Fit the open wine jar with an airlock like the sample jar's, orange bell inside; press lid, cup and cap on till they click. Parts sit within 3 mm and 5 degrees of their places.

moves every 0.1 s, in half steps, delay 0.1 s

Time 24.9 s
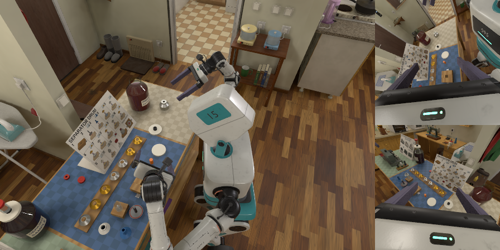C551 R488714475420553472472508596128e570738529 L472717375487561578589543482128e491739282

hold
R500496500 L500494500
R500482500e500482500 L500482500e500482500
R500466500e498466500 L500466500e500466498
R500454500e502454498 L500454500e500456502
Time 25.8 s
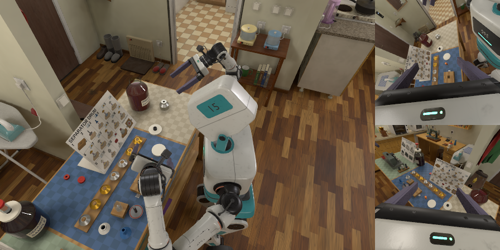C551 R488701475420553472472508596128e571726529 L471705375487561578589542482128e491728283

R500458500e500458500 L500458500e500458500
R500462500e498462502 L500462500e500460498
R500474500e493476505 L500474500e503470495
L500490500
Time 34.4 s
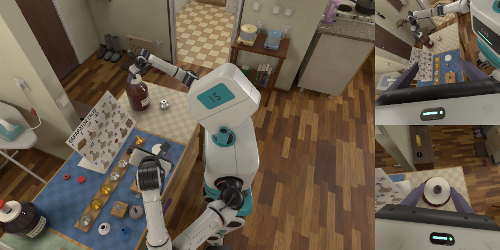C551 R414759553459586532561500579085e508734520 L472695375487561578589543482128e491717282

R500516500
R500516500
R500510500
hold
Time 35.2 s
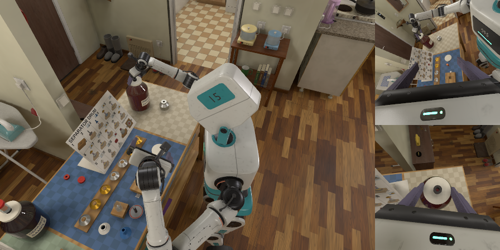C551 R413764554459585532561500579089e509736520 L472695374487561578589543482128e491717282

R502530500
R502532500
R500528500
R500520500
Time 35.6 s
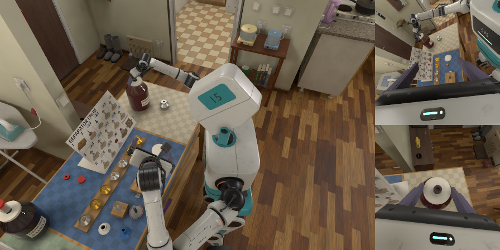C551 R413764554457584533561500579089e510737521 L472695374487561578589543482128e491717282

R500512500497500495500
R500504500
R500498500
R500496500
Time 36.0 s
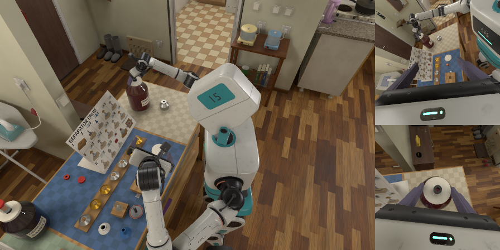C551 R413764554458585532561500579089e510737521 L472695374487561578589543482128e491717282

hold
hold
R500496500500500500519
hold
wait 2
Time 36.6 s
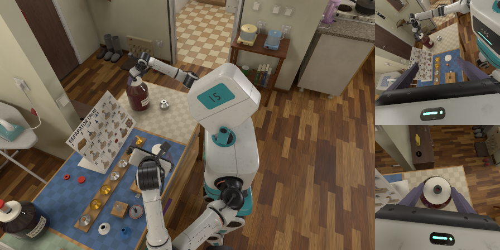C551 R413764554459586532561500579090e509736521 L472695375487561578589543482128e491717282

hold
hold
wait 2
R512476490
R523452476500498500500
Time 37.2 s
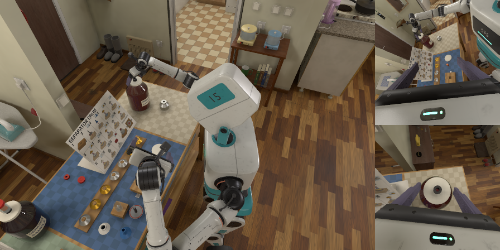C551 R413763554459585532561500579108e509736521 L472695375487561578589543482128e491717282

R531438451500488502500
R529444424500478502460
R523464405498474502460
R513484392496474501460
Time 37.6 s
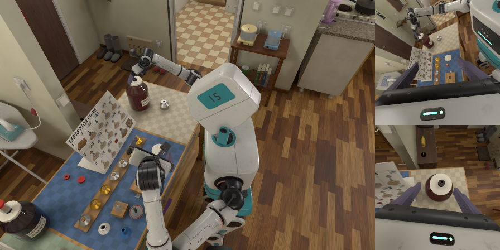C551 R419752544455585528554501584108e513734523 L472695375487561578589543482128e491717282

R506498385498476502471
R504506384498478502500
R502510384496478501500
R501514382496478501500
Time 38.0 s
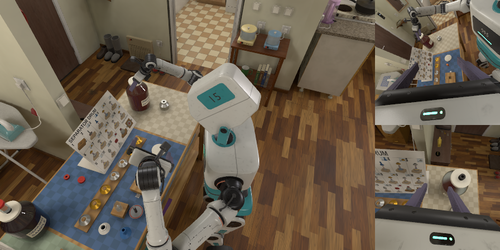C551 R421750520449584519539502592064e515736524 L472695375487561578589542482128e491717282

R500516384498480500500
R500518385498480500500
R498518385498480500500
R498520385498480500500
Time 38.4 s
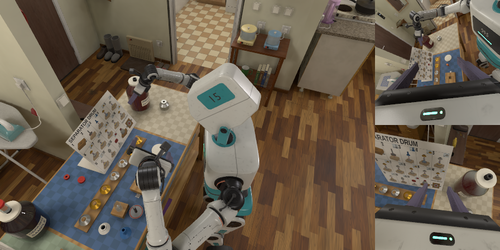C551 R421753495446584510524504597064e510739521 L472695375487561578589542482128e491717282

R498520387498482502500
R500520387498482502500
R500522387500480500500
R498522387500480500500
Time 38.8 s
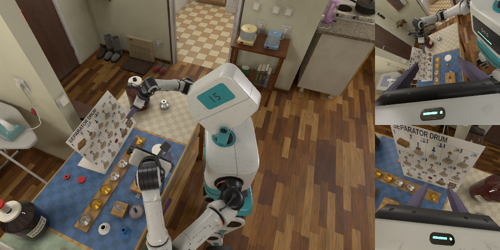C551 R421757470445583502510505599064e501743514 L472695375487561578589543482128e491717282

R498522387498482500500
R498522387498482502500
R498522387500482502500
R497524389500480500500
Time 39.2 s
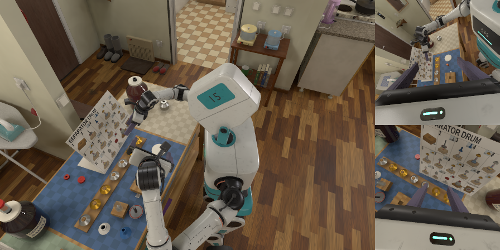C551 R421762445445583494496505600064e492746503 L472695375487561578589543482128e491717282

R497524389500480500500
R497524389500482502500
R499526389500482502500
R499526389500480500500
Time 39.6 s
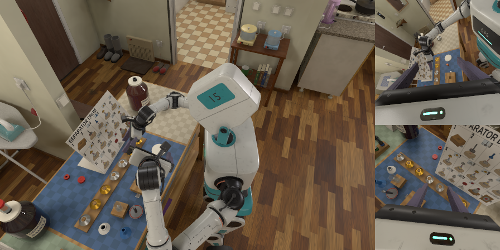C551 R420767421446583487482504598064e483748489 L472695375487561578589543482128e491717282

R497526389500480500500
R497528389500480502500
R497530389500478502500
R499532391500478502500
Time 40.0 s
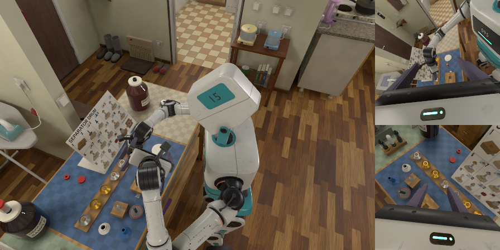C551 R420773396449583480468504595064e478749474 L472695375487561578589543482128e491717282

R496536393502478502500
R494540394502476502500
R494544403502474502500
R493548417502476502500
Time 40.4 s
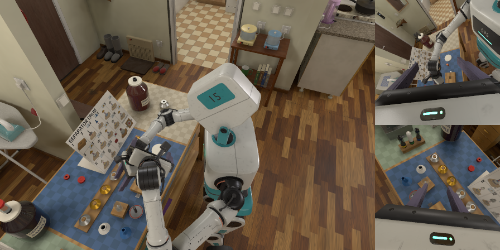C551 R419781372452583473453502588064e476750458 L472695375487561578589543482128e491717282

R492546443502480502500
R493538468500484502500
R495524487498490500500
hold
